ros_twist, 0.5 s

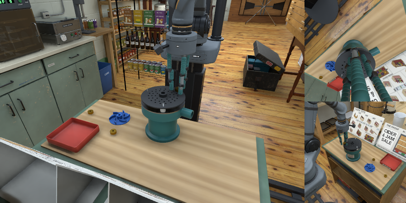R 469 102 1013, 0 0 -100, -5 100 0, 37. Base. Camera 1078 255 1334, -78 -34 -52, -38 92 -2

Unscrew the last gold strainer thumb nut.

twist: {linear: {x: -0.001, y: 0.000, z: 0.000}, angular: {x: 0.00, y: 0.00, z: 0.46}}
gripper: {position: 0.018}
cmd_vel: {linear: {x: 0.000, y: 0.000}, angular: {z: 0.000}}
